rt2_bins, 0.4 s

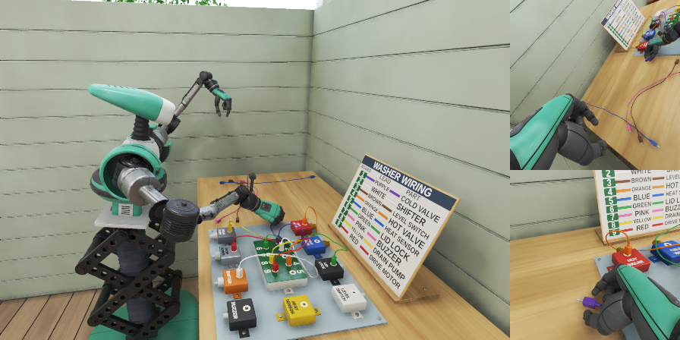R 585 -135 17, 34 54 -77, 85 -52 1, 16, tips 15 25 124, 15 68 126, 6 43 74, -10 40 66, -22 39 59. L 423 386 380, 0 -1 -100, -85 52 0, 16, tips 15 -25 124, 16 -68 125, 7 -43 74, -10 -40 65, -21 -39 60. Base. Camera 298 -1207 594, 17 93 -32, 98 -18 0

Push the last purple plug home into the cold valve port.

0 129 128 124 128 128 128 213 128 128 128 128 128 128 128 128 128 128 128 128 128 128 128 128 128 128 128 128 128 214 128 128 128 128 128 128 128 128 128 128 128 128 128 128 128 128 128 128
